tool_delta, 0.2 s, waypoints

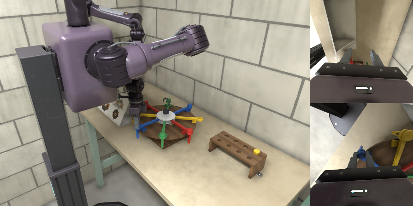R -90 605 909, 0 100 0, 11 0 99, 24. L -104 472 1326, 0 100 0, 83 0 56, 56. Base. Camera 743, 0 47 88, 100 1 0

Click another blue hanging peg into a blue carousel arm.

R500500504499500500516 L500500500500500501500 B500500500
